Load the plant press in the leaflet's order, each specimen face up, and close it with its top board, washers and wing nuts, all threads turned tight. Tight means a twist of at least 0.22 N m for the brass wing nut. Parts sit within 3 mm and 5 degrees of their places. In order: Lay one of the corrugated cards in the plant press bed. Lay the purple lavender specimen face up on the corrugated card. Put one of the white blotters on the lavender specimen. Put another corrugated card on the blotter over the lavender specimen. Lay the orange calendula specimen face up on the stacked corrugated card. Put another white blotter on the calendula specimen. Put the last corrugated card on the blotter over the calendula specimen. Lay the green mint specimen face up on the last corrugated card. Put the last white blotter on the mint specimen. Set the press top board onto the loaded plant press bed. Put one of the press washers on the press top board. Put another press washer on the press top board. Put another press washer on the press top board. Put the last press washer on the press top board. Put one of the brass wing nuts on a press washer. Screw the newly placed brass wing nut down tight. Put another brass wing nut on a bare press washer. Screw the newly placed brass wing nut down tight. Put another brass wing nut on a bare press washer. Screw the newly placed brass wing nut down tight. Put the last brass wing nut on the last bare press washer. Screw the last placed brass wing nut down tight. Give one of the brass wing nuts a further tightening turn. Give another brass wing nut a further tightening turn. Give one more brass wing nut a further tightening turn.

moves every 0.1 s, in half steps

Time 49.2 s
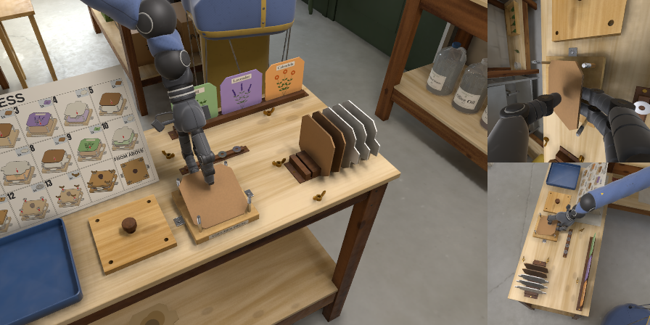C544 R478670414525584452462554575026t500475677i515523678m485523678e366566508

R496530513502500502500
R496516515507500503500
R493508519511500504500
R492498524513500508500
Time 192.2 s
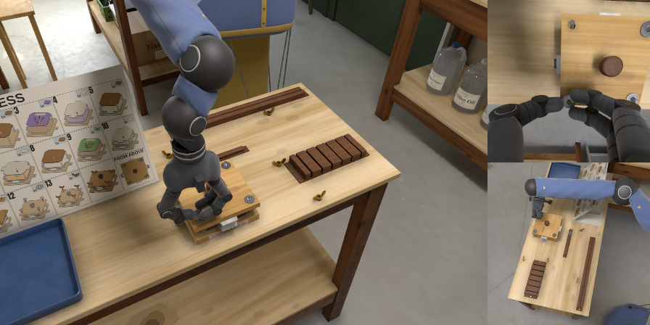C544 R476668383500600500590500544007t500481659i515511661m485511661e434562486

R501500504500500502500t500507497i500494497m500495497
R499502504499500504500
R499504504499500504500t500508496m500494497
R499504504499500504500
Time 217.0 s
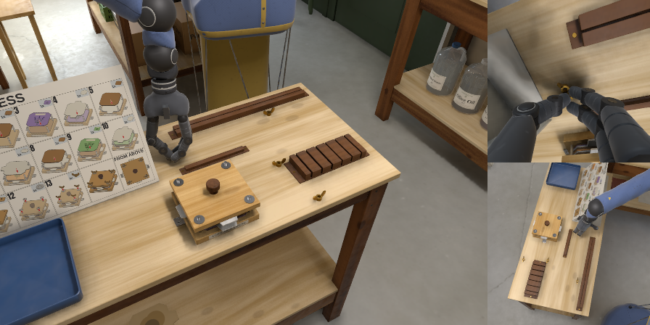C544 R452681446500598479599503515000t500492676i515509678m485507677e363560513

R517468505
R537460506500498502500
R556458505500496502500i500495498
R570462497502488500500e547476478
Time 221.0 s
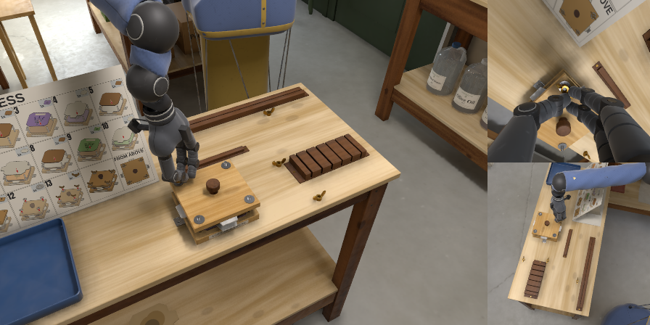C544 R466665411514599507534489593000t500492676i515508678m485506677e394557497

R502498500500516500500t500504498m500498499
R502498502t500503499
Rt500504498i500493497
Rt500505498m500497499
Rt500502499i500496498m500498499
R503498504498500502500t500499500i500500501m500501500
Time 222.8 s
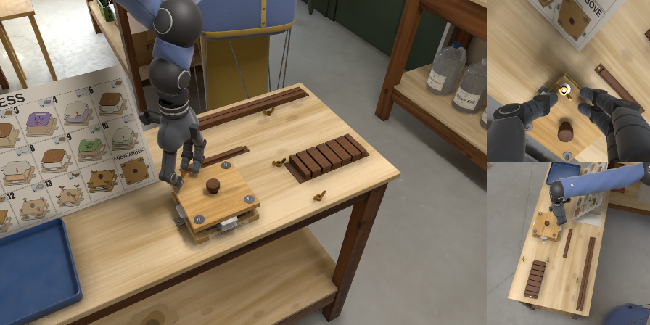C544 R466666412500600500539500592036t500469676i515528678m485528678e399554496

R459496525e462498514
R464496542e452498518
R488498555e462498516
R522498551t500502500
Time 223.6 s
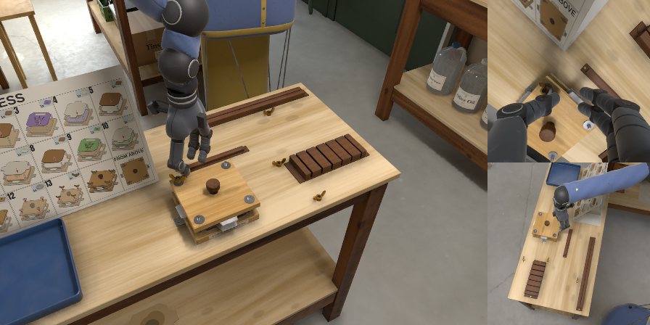C544 R470666419500600500539500592032t500473676i515529678m485528678e396552498

R498500448
R465498461t500497500
R449498486t500496501
R448496518t500495501
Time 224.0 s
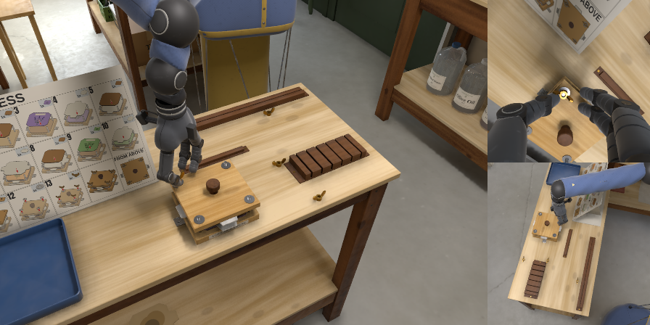C544 R463666413500600500539500592034t500472677i515529678m485528678e397554497

R464496542t500496501e453496520
R494496554t500498500
R525496553
R547498531t500502499
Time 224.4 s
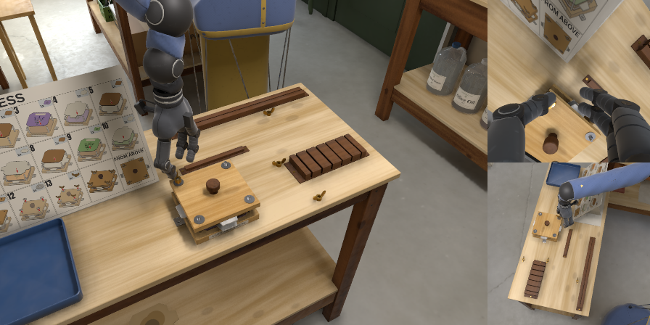C544 R463666422500600499539501592040t500466677i515529678m485528678e390552500

R557496503t500504499
R552496471t500504499
R529500451
R494500448
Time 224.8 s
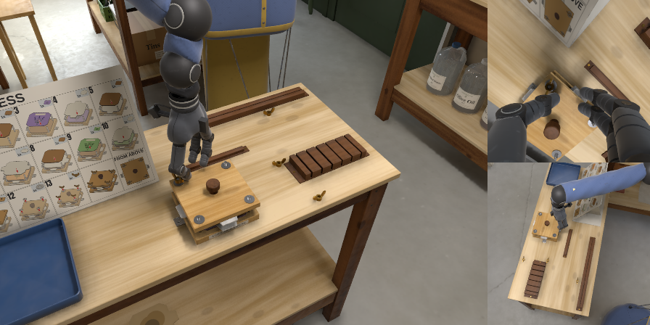C544 R470666416500600500539500592033t500473676i515529678m485528678e398553497

R465498461e504506497
R446498490t500497501e475502508
R449496520t500497501
R468496544t500497501
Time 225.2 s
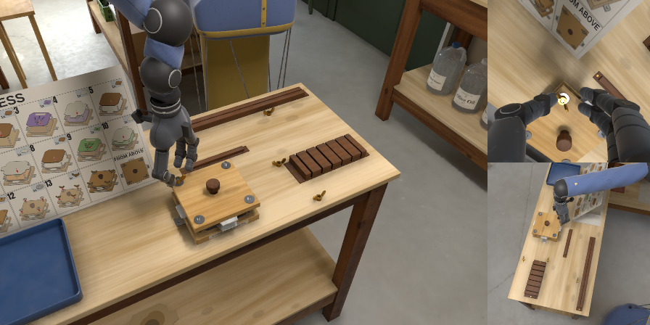C544 R460666415500600500539500592037t500469677i515529678m485528678e395553498

R495496556
R526498549t500501500
R549498529t500503499
R557498499t500504499
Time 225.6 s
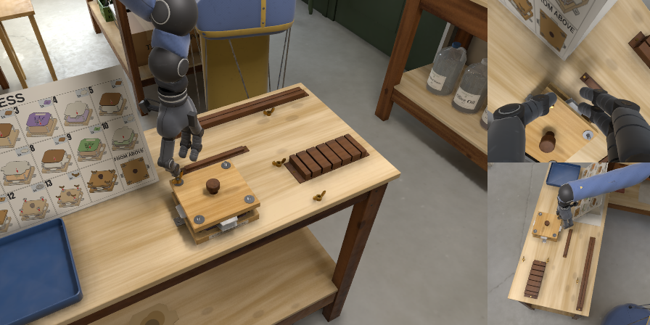C544 R465666423500600499539501592037t500468677i515529678m485528678e391552500

R554498471t500504499e559508474
R525498452e551506480
R494498448
R462498466t500498501
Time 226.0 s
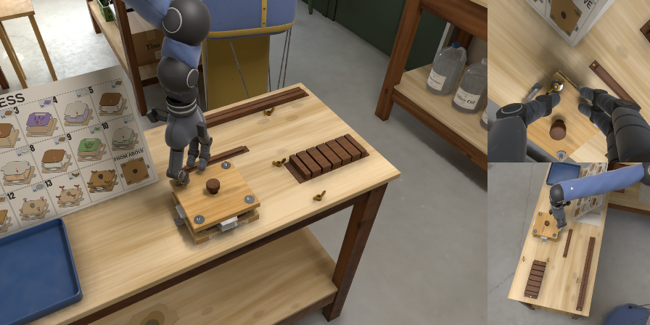C544 R468667413500600500539500592032t500473676i515529678m485528678e400553496

R446498490t500497501
R449496522t500496501
R467496546t500497501
R501496555
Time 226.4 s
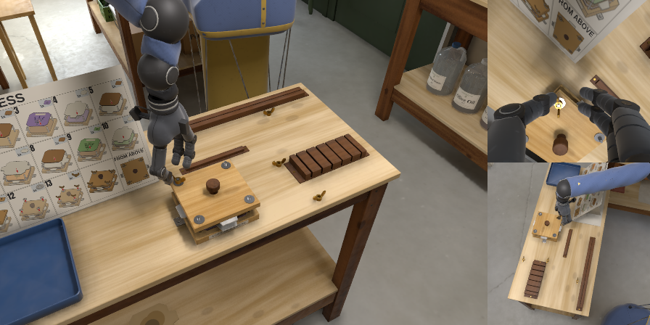C544 R460667418500600499539501592038t500467677i515529678m485528678e391553499

R528496550e494498503
R550498524e527498490
R556498497t500504499
R550498468
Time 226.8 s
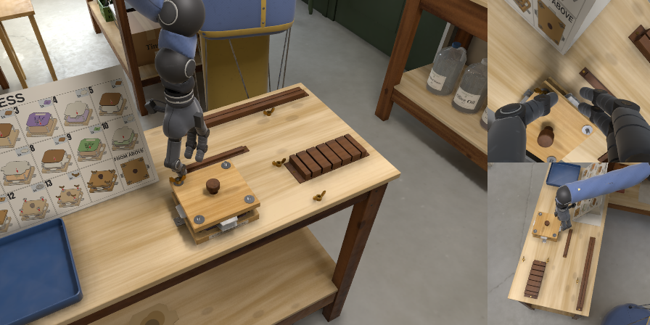C544 R468667421500600500539501592035t500471677i515529678m485528678e394552499

R522498450
R486498450
R460498464
R446498494t500497501
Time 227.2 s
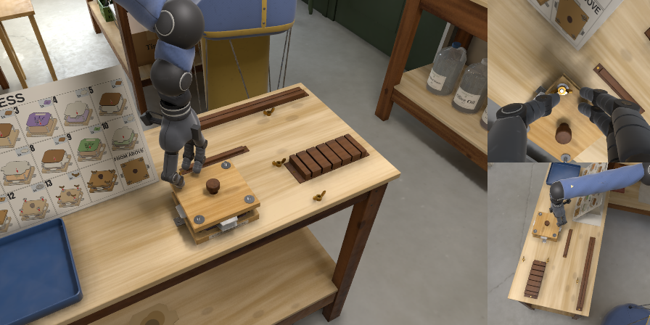C544 R465667412500600500539500592033t500472676i515529678m485528678e399554496

R451498524t500496501
R471496547e454496519
R495496556
R509496541
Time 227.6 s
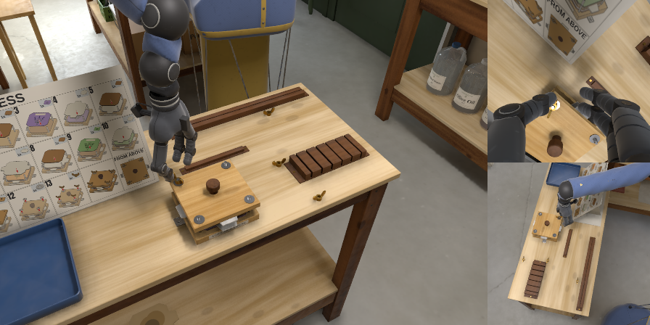C544 R460667421500600499539501592039t500466678i515529678m485528678e390552500

Rt500503499
Rt500504499
Rt500504499
Rt500504499
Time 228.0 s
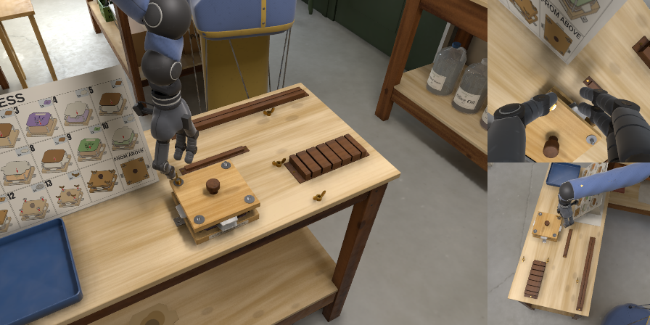C544 R461667421500600500539500592038t500468677i515529678m485528678e389552501

R501494504t500502499i500495500m500496500
R500490502t500501499
R498482500m500496500
R500472500500494500500t500501500i500501500m500501500
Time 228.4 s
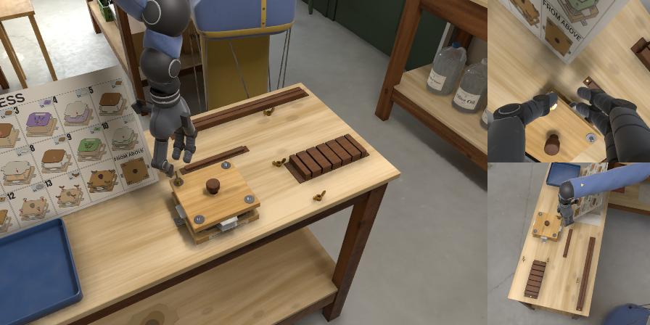C544 R460665421500600500538500592033t500469676i515524678m485524678e389552501

R500462500500484500500t500505499i500498499m500498499
R507458503500468500500t500508499i500496499m500496499
R513458506500454500500t500502500i500498500m500497500
R522464509500442500500t500503501i500499501m500499501e525468504
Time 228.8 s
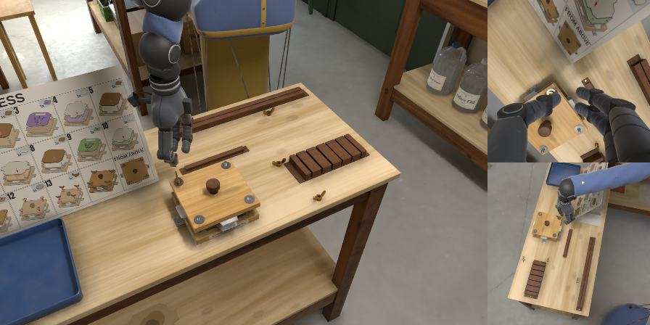C544 R462657421500600500513500599025t500474676i515522677m485522677e390547502

R528470510500436500500t500500501
R537476514500434500500t500505499i500496499m500497499
R545480517500432500500t500501500i500499500m500499500
R554488522500434500500t500504499i500497499m500496499
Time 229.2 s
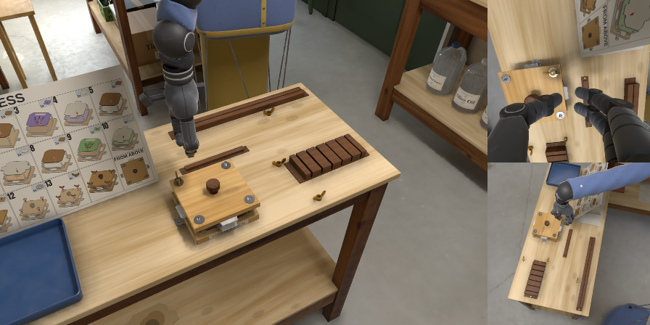C544 R470653424500600500466500594021t500477676i515520678m485521678e396540503

R560492523500434500500t500499501i500502501m500501501e546478495
R565496524500434500500t500499501
R567498526500434500500
R569504525500434500500i500501500
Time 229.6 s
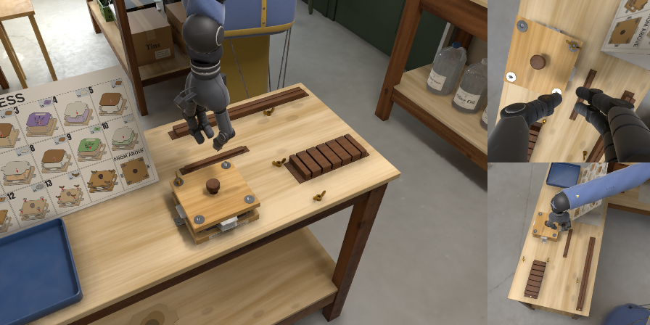C544 R483653428500600500426500567022t500476677i515522678m485521678e405535503

R567506524500434500500e536514482
R567512526500434500500e533520480
R567520526500434500500e542512483
R569524525500434498500e548508484
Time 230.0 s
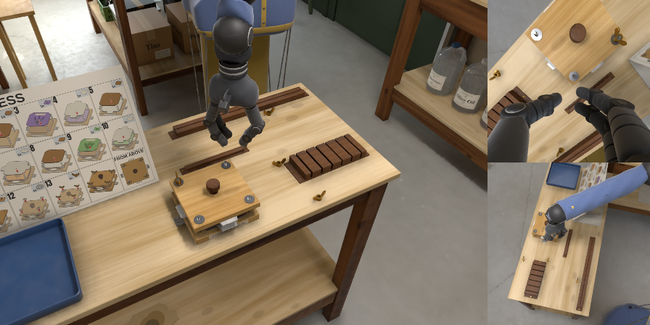C544 R495656432499600500405500532023t500476677i515522678m485521678e414536500

R569526525500432498500e539528478
R565528526500434500500e539530478
R563532524500434500500e548520482
R558532521500434500500e551508488
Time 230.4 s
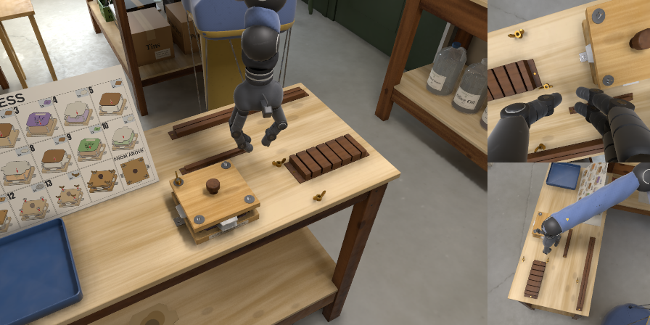C544 R510664437499600500403499478023t500476677i515522678m485521678e423539496

R550536520500432500500e543512489
R539536516500434498500e525532482
R532536513500434498500e520534483
R522532509500440498500
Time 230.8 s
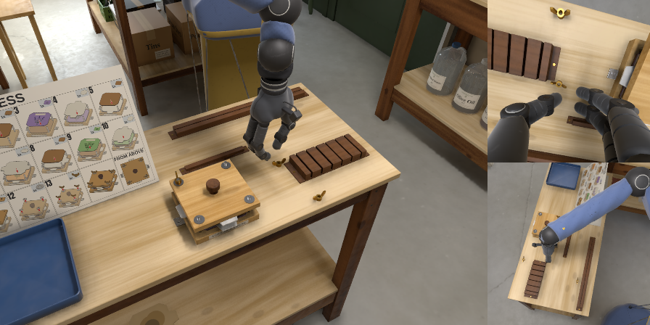C544 R518672440500600500424500435023t500476677i515522678m485521678e430543494

R518530509500446500500
R511520506500462500500
R507510505500476500500
R502502502500488500500
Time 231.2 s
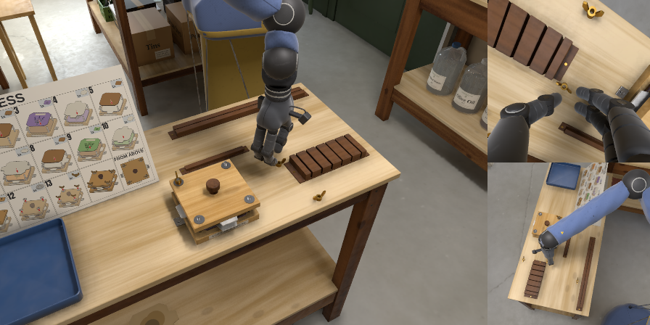C544 R520676440500600500443500418023t500476677i515522678m485521678e434543493

hold
hold
R501498504
hold
hold
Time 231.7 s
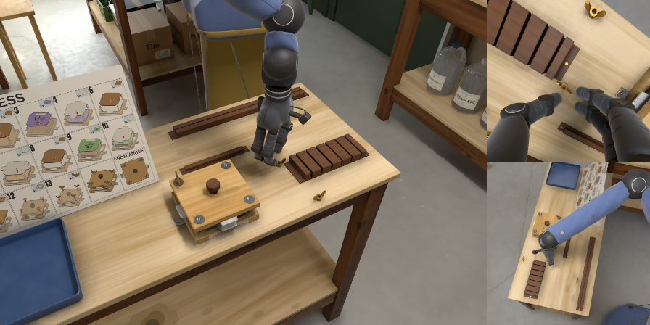C544 R520676440500600500443500418023t500476677i515522678m485521678e434543493

R502498502
R502506502
R501514504
R499522504
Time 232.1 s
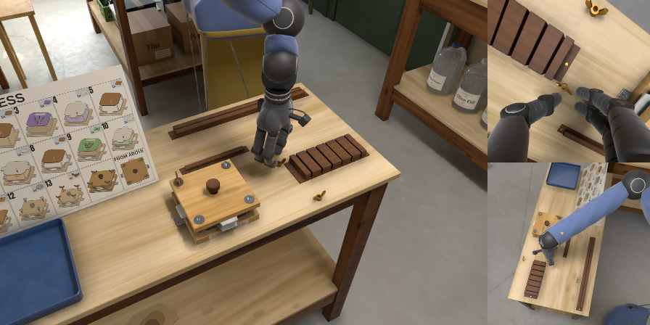C544 R520679441500600500443500418023t500476677i515522678m485521678e434544493

R499526504
R500522502
R500512502
hold
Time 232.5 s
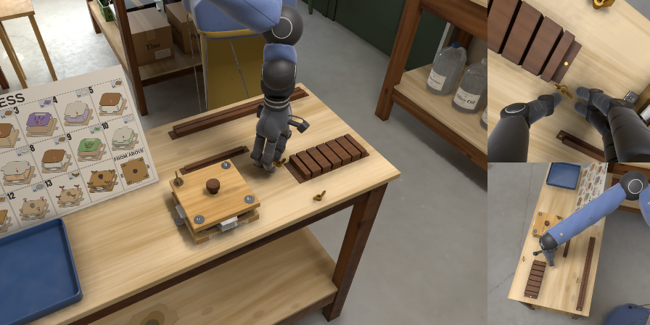C544 R519683441500600500443500418023t500476677i515522678m485521678e434547491

hold
hold
hold
R502498502t500505500i500496500m500495500
Ri500495500
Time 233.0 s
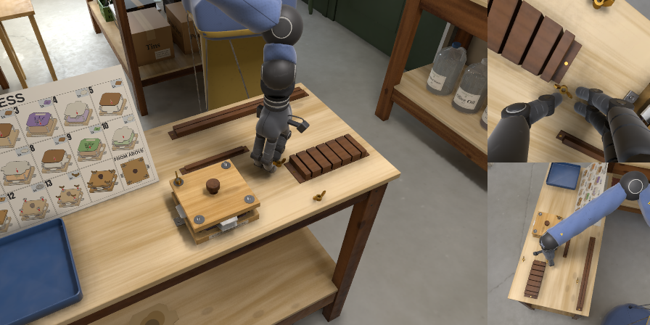C544 R520683441500600500443500418018t500479677i515520678m485519678e434547491

Rt500506500i500495500m500494500
Rt500506500i500495500m500494500
Rt500505500i500495500m500494500
Rt500506500i500495500m500494500
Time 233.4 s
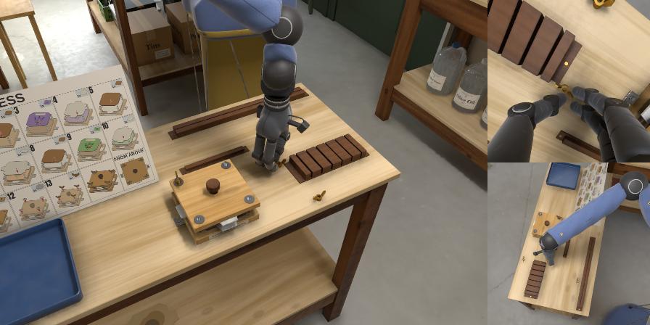C544 R520683441500600500443500418005t500486677i515514678m485512678e434547491

Rt500505500i500495500m500494500
Rt500506500i500495500
Ri500494500
Rt500504498i500497498m500496498
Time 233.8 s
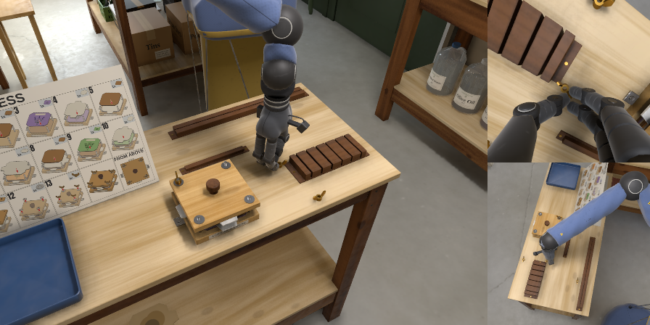C544 R520683441500600500443500418000t500491677i515509679m485507678e434547491

Rt500506497i500495498m500495498
Ri500495497m500495497
Rt500506497m500495498
hold
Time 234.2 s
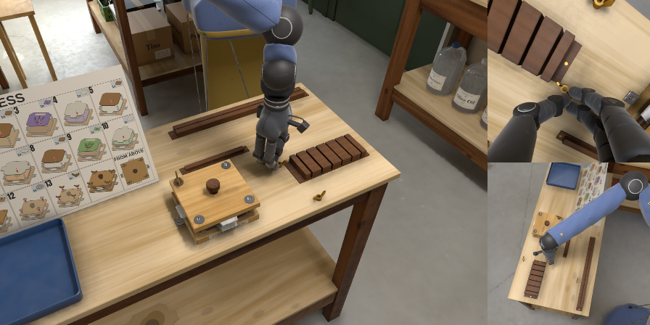C544 R520683441500600500443500418000t500493676i515509678m485505677e434547491

Ri500495498
Ri500494498
hold
Rt500506497m500495498
hold
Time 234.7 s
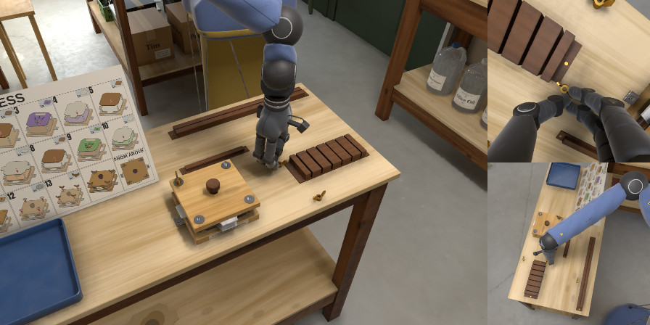C544 R520683441500600500443500418000t500493676i515509678m485505677e434547491

R500492502t500507497
R500486502i500494497
R500474500500502500500
R495462497498508500500i500493497
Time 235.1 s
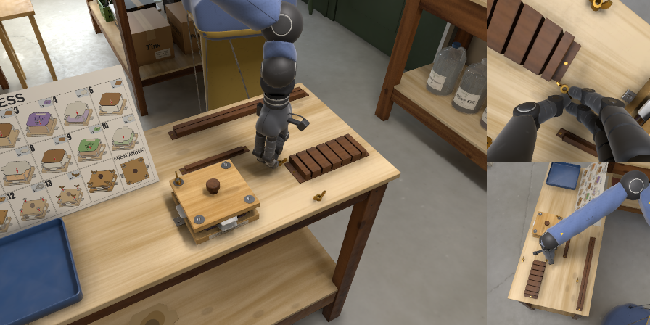C544 R519681440500600500443500418000t500493676i515509678m485505677e434546492

R485446484498518498500m500495498
R475436470498528498500
R460434452498534500500t500508497
R447440438496536501500
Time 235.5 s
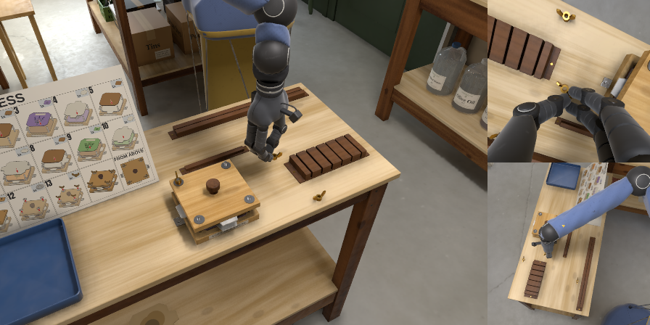C544 R514669434501600498429499429000t500493676i515509678m485504677e428542494

R438448427496534501500
R435452423496532503500m500494498
R433460422498530502500
R434466419496530503500
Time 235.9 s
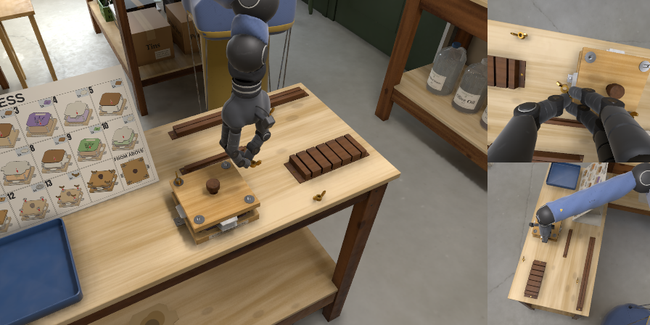C544 R500659418500600497415498448000t500493676i515509678m485504677e424541495

R430472416496532503500i500492497e505510495
R430478418496532503500
R430488420496534503500
R433500422494536503500
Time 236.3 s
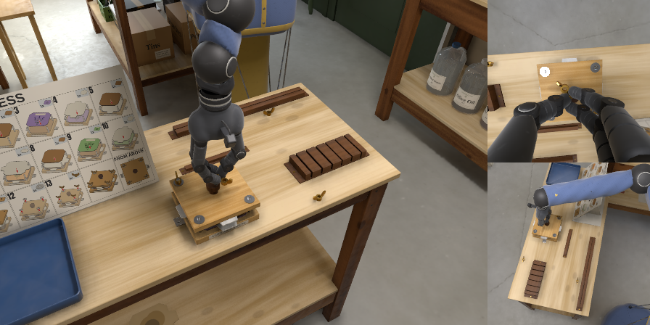C544 R485655401498600496405497470000t500493676i515509678m485504677e425543494

R445514432494536503500
R455524448494536503500
R473530468497528505500
R487528484496518503500
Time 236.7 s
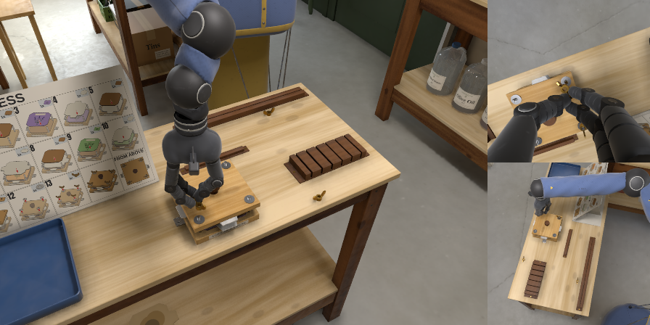C544 R474660389495600495400495494000t500493676i515509678m485504677e427551490

R499520496496508503500
R500510502
hold
R501498504
